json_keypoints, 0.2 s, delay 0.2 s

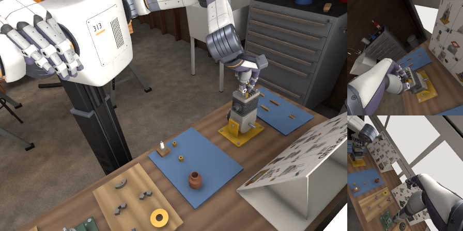R 292 -344 495, 0 0 -100, 100 0 0, 96, tips 15 -12 123, 21 106 124, 4 106 125, -13 107 122, -28 104 102. L 590 41 223, 0 0 -100, -45 -89 0, 2, tips 15 -35 125, 15 -61 126, 6 -44 74, -10 -40 66, -21 -39 59. Base. Camera 659 -577 668, -37 65 -67, 91 41 -10
{"right": {"points": [291.7, -343.9, 614.7, 233.9, -343.9, 494.6, 349.9, -344.1, 494.8], "thumb": [14.9, -12.0, 123.1], "index": [21.1, 105.6, 124.2], "middle": [4.0, 106.3, 125.3], "ring": [-12.5, 106.7, 121.6], "little": [-28.1, 104.4, 102.2]}, "left": {"points": [590.6, 40.9, 342.8, 585.3, 30.9, 222.8, 595.4, 50.8, 222.8], "thumb": [14.9, -35.0, 124.8], "index": [15.4, -60.9, 125.8], "middle": [6.3, -43.7, 74.2], "ring": [-9.8, -40.3, 65.9], "little": [-21.5, -38.6, 59.4]}, "base": [0.0, 0.0, 0.000]}

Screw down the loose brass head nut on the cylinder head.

{"right": {"points": [292.1, -344.3, 614.5, 234.3, -344.3, 494.4, 350.3, -344.4, 494.6]}, "left": {"points": [591.7, 41.1, 341.2, 583.8, 34.7, 221.2, 599.1, 47.8, 221.2], "thumb": [16.9, -51.1, 119.8], "index": [18.0, -44.8, 120.6], "middle": [6.4, -43.8, 69.4], "ring": [-9.8, -40.3, 61.2], "little": [-20.3, -39.9, 55.8]}}
